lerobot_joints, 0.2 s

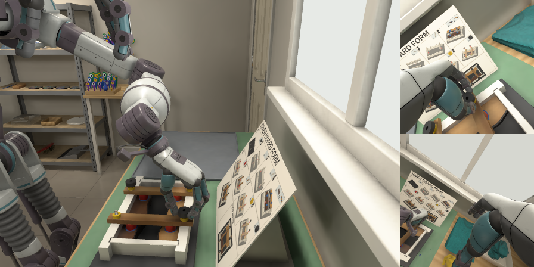R joints 74 94 -43 125 -96 75 -146, 497 -461 533, 0 0 -100, 100 0 0, 119, tips 21 -14 152, 30 130 154, 6 130 155. L joints 71 5 -90 88 26 -80 81, 622 -253 107, 0 1 -100, -99 13 1, 23, tips 26 -35 153, 34 -78 154, 8 -78 154. Torso joints 560. Base. Camera 699 -874 561, -5 93 -36, 100 5 -1
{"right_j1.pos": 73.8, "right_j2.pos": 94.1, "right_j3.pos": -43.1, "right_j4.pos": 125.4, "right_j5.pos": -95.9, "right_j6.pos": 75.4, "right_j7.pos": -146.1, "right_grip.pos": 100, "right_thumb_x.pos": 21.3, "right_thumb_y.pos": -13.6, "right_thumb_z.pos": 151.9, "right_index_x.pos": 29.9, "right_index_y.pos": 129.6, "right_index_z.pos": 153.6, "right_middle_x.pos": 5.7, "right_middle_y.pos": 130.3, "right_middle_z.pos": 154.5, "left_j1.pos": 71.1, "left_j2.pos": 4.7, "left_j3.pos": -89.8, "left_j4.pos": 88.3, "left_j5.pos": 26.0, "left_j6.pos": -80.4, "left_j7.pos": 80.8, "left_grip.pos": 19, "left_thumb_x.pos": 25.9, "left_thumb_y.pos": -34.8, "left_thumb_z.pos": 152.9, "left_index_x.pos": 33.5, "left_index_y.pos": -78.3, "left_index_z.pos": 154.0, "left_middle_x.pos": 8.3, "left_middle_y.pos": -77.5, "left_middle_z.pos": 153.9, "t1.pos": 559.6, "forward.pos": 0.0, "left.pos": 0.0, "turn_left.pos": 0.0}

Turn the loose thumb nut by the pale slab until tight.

{"right_j1.pos": 73.8, "right_j2.pos": 94.1, "right_j3.pos": -43.1, "right_j4.pos": 125.4, "right_j5.pos": -95.9, "right_j6.pos": 75.4, "right_j7.pos": -146.2, "right_grip.pos": 100, "right_thumb_x.pos": 21.2, "right_thumb_y.pos": -13.5, "right_thumb_z.pos": 151.9, "right_index_x.pos": 30.0, "right_index_y.pos": 129.5, "right_index_z.pos": 153.6, "right_middle_x.pos": 5.7, "right_middle_y.pos": 130.2, "right_middle_z.pos": 154.5, "left_j1.pos": 74.6, "left_j2.pos": 9.5, "left_j3.pos": -92.4, "left_j4.pos": 89.7, "left_j5.pos": 35.2, "left_j6.pos": -61.2, "left_j7.pos": 59.0, "left_grip.pos": 6, "left_thumb_x.pos": 21.9, "left_thumb_y.pos": -57.8, "left_thumb_z.pos": 145.9, "left_index_x.pos": 32.4, "left_index_y.pos": -69.1, "left_index_z.pos": 150.9, "left_middle_x.pos": 8.3, "left_middle_y.pos": -68.2, "left_middle_z.pos": 149.9, "t1.pos": 559.5, "forward.pos": -0.1, "left.pos": 0.1, "turn_left.pos": 0.0}
